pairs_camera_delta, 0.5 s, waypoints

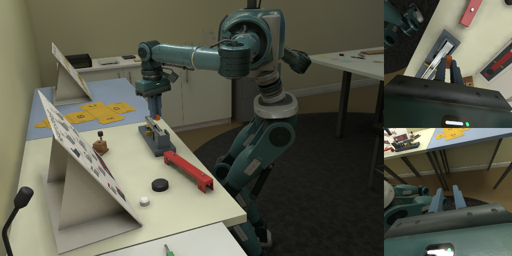R 258 -328 1868, -74 63 -24, -52 -30 80, 25. L -122 -47 1172, 4 93 37, -72 28 -63, 12. Base. Camera 524, -4 -93 -37

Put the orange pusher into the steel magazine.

L: position x=-10 y=+9 z=+69 rotation rx=+1.0 ry=+18.3 rz=+7.1 grip=-3 | base forward=+0 left=+0 turn_left=+0.0
